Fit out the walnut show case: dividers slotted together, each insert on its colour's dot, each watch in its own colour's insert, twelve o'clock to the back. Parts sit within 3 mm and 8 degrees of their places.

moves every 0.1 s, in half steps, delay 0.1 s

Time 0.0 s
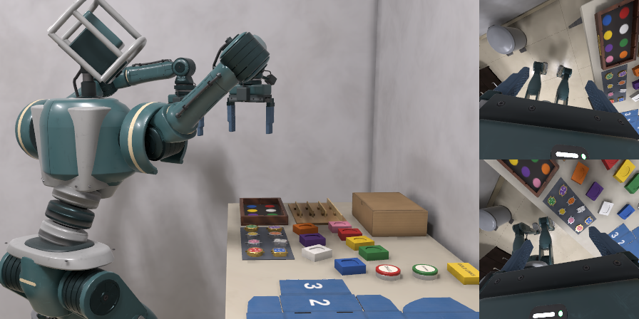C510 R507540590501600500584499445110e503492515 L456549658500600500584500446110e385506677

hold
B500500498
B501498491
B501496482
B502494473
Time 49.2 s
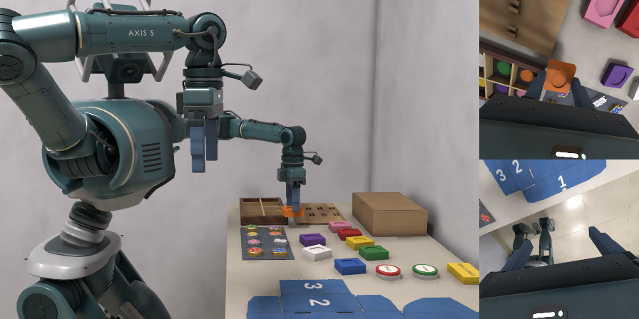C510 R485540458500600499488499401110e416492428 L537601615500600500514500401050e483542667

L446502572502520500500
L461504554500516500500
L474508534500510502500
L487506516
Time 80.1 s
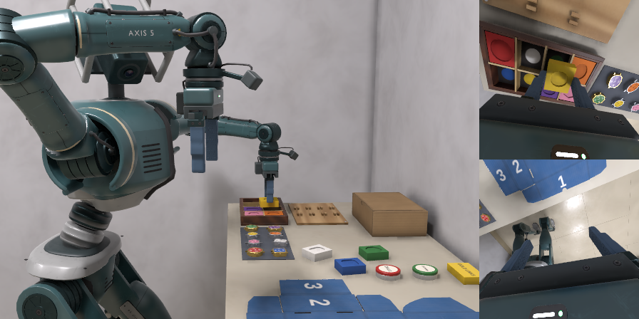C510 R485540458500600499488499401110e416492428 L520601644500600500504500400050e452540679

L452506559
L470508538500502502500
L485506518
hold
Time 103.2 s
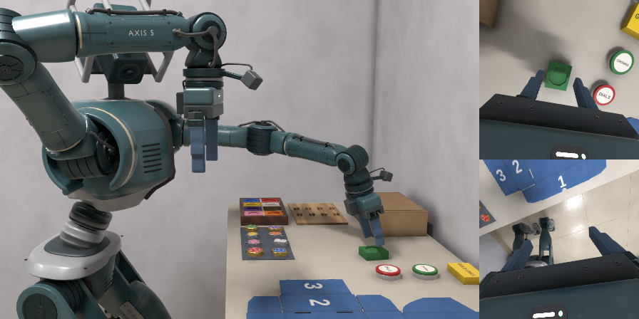C510 R485540458500600499488499401110e416492428 L586605549530595506518500402059e517546599

hold
hold
hold
L500508500
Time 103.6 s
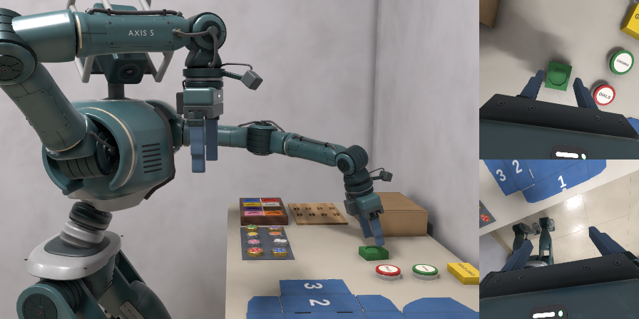C510 R485540457500600499488499401110e416492428 L586605549530595505518500402059e517546599

L500518502
L500522502
L500522502
L500518500
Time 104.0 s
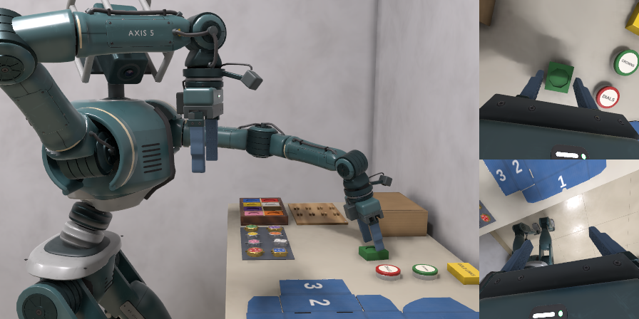C510 R485540458500600499488499401110e416492428 L586609550530595505518500402059e516548599

L500512500
hold
L500502500
L500500500500502500487
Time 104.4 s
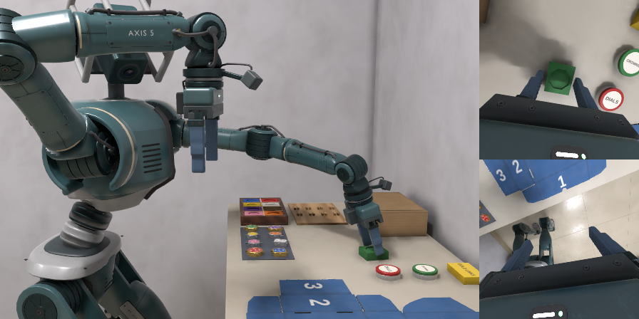C510 R485540458500600499488499401110e416492428 L586611550530595505518500402059e516549599

hold
L500500500500500500500
hold
L500496500
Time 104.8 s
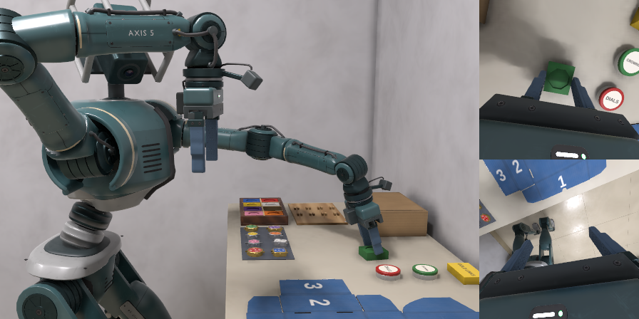C510 R485540458500600499488499401110e416492428 L586611550530595505518500402050e516549599

L497476504500500500495
L492456513500502500500
L475452539e502466565
L459460564500504500500
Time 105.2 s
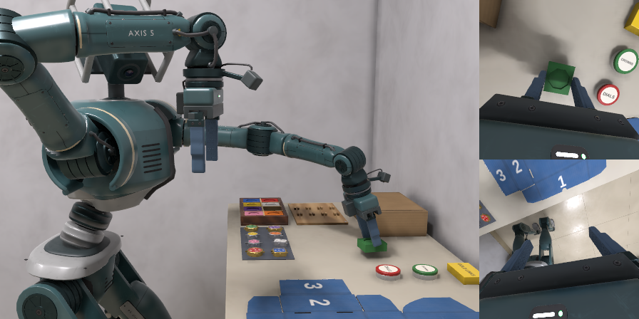C510 R485540457500600499488499401110e416492428 L583604553531595505517500401050e517544606

L450476583
L445492590500504502500
L442500592502506502500
L442502594
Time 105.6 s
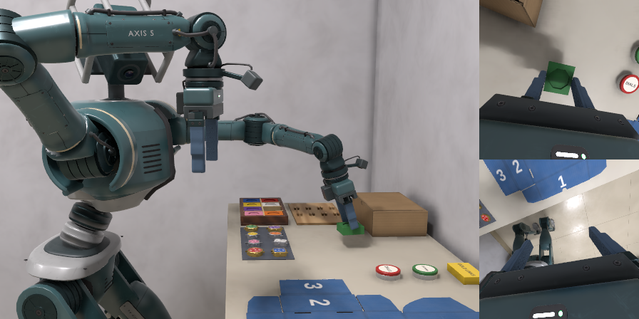C510 R485540458500600499488499401110e416492428 L571600572531595504513500401050e512542631

L442502594502504500500e451490599
L442502592500504500500
L442502592500504502500
L444502592500504502500
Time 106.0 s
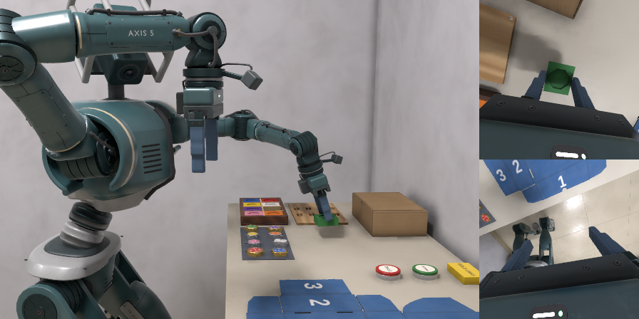C510 R485540457500600499488499401110e416492428 L559600592531595503510500401050e499541652

L444500592502504500500
L442500592502506500500
L443500590
L445502590500504502500
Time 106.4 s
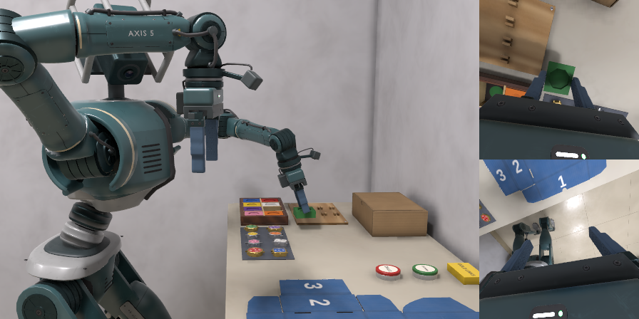C510 R485540458500600499488499401110e416492428 L546600612531595502507500400050e481541668

L445502590500504502500
L445500590502504500500
L445500586502504500500
L448502583500504500500
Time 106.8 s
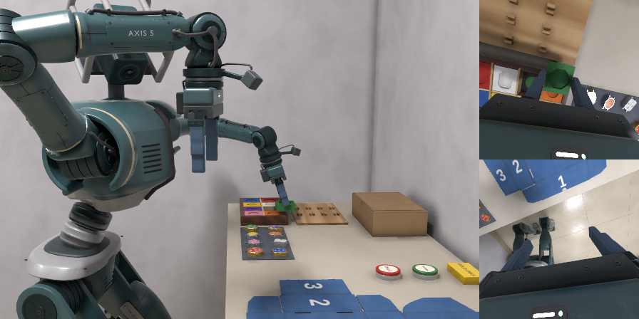C510 R485540458500600499488499401110e416492428 L535600630531595502504501400050e464541676

L461504565
L475508541500502500500
L489506518
hold
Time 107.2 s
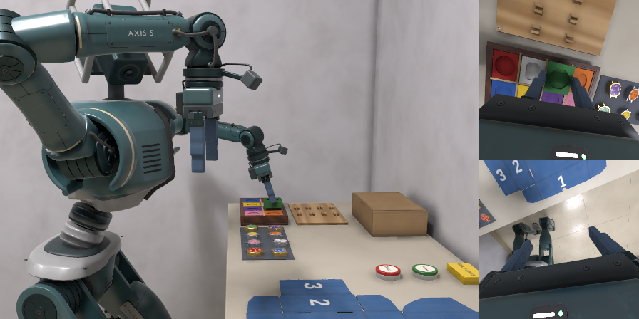C510 R485540457500600499488499401110e416492428 L527602642531595501501500400050e447540680

hold
hold
hold
L502510500500500502500
L502518500500498502500
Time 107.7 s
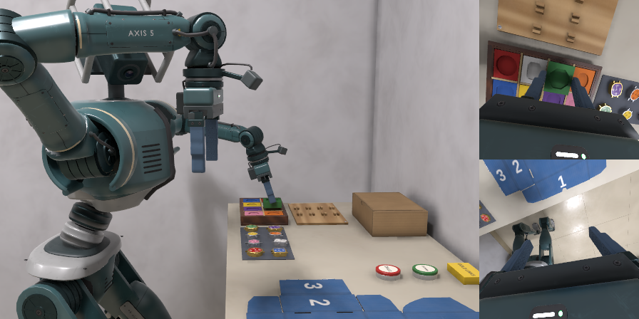C510 R485540457500600499488499401110e416492428 L527602642531595501501500400050e447540680

L500522500
L500522500
L500518500
L500512500
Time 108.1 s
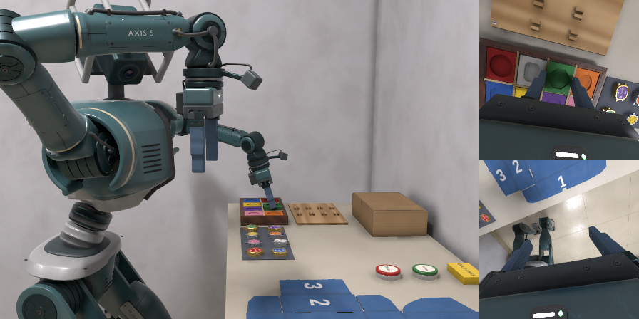C510 R485540458500600499488499401110e416492428 L528607642530595501502500400050e448540680

hold
hold
hold
L500502500500500500510
L500502500500500500507
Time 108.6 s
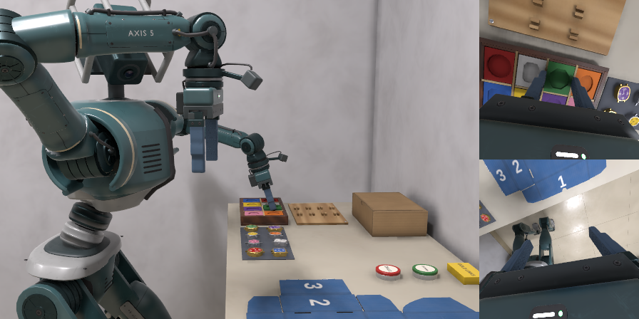C510 R485540457500600499488499401110e416492428 L527607642531595501502500400050e448540680

hold
hold
hold
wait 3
L499496492500506502500
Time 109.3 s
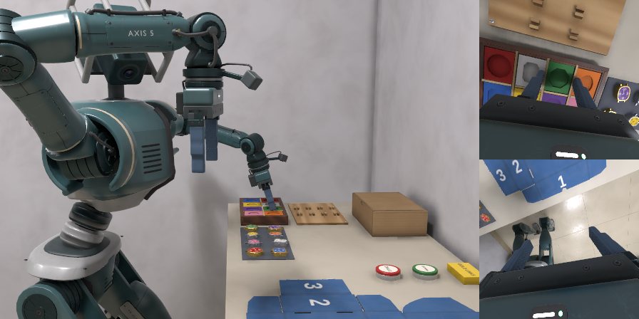C510 R485540457500600499488499401110e416492428 L527608642531595501502500400057e448540680

L499486480501518504500
L501484460503538509500
L498490437502558512500
L496498424503568517500
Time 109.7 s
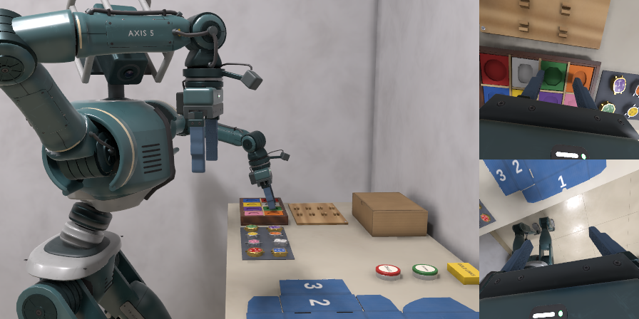C510 R485540458500600499488499401110e416492428 L527605637527596497487501401057e451540680

L497500420507574517500e574502484
L496502422510576516500e581498477
L496502422510576512500e582496469
L498500425513574510500
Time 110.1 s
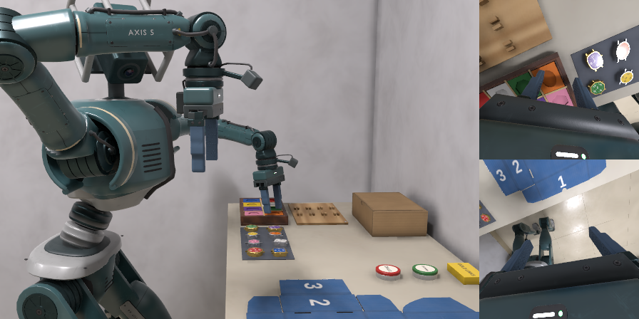C510 R485540458500600499488499401110e416492428 L527605620511599491437500422057e467541675

L499500429513572510500
L500504439511560508500
L499508459510540504500
L500508478506522501500
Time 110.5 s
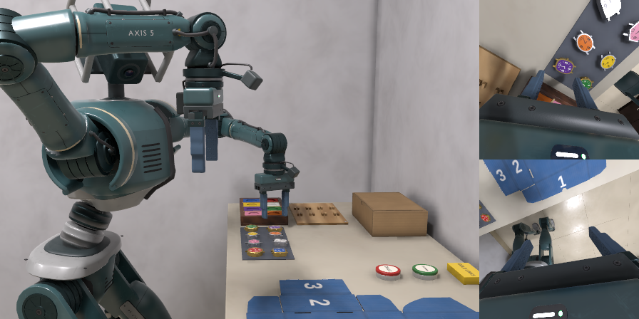C510 R485540457500600499488499401110e416492428 L527606603500600498405500468057e486541665

L499506492502510500500
hold
hold
hold
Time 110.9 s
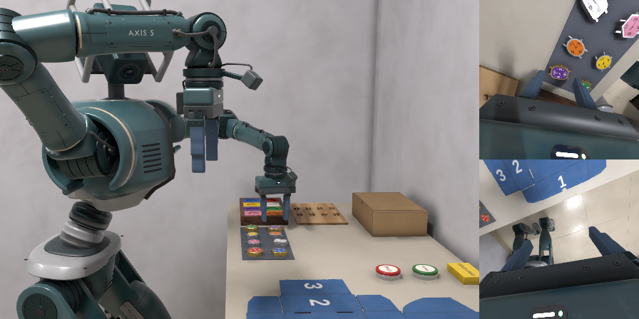C510 R485540458500600499488499401110e416492428 L526607602500600500403500475057e487541664

hold
L500508498
L498518498
L498524500
L500526500
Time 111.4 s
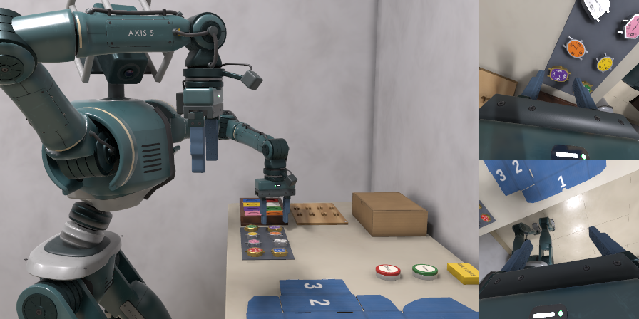C510 R485540457500600499488499401110e416492428 L526610602500600500403500474057e487543664

L500520500
L500512500
L500506500
hold
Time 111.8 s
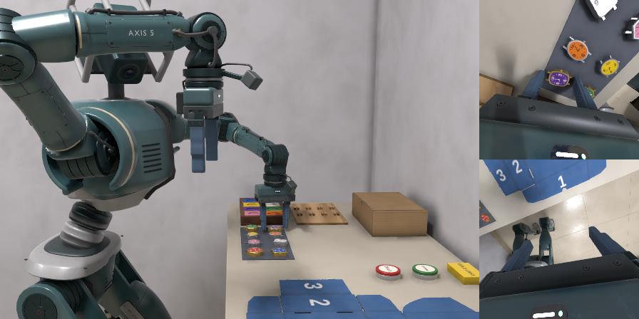C510 R485540458500600499488499401110e416492428 L526613601500600500403500474057e487544664

hold
L500500500500500500486
hold
hold
hold
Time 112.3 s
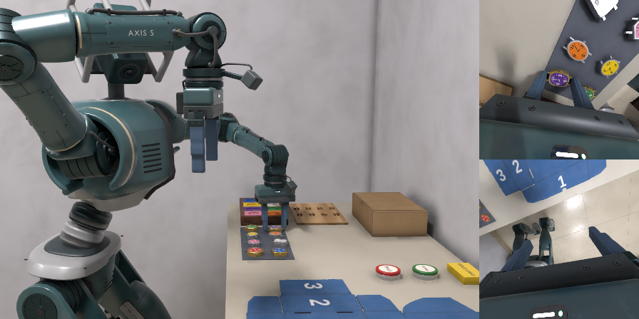C510 R485540458500600499488499401110e416492428 L526613601500600500403500474047e488544664

L500490502500502500500
L499470506500504500495
L493458521500506500500
L482456546500510500500
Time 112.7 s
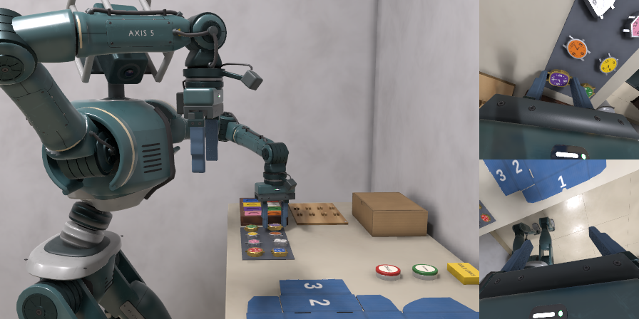C510 R485540457500600499488499401110e416492428 L526609603500600500403500476047e485542665

L475468569500512500500
L470484582500514500500
L467496590500514500500
L467500590500514500500
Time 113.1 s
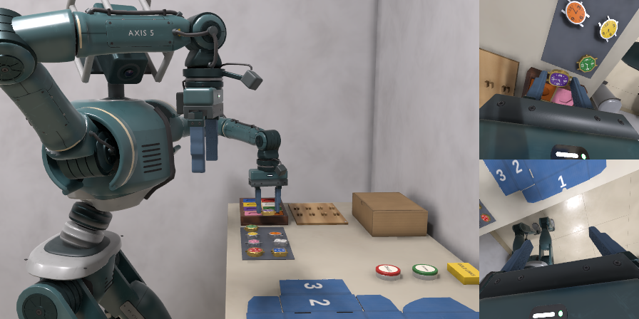C510 R485540458500600499488499401110e416492428 L520604618500600500401500486047e468541675

L468500586500514500500
L470500582502512502500
L475502567502510502500
L485508544500508500500
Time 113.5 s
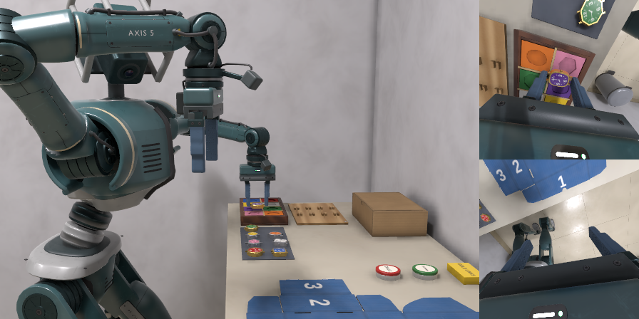C510 R485540458500600499488499401110e416492428 L513604637500600500400500495047e451540680

L492508525
L496504510
hold
hold
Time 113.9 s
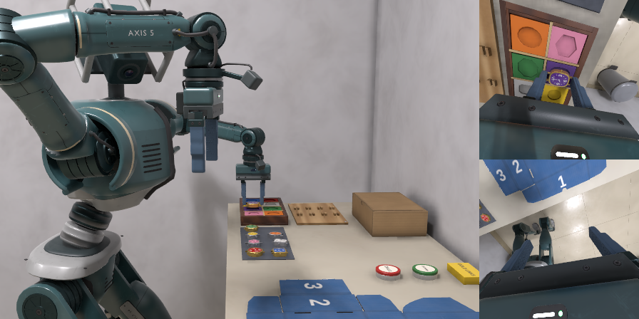C510 R485540458500600499488499401110e416492428 L511605641500600500400500498047e448540680

hold
hold
L500508500
L498514500502500500500
L498514500
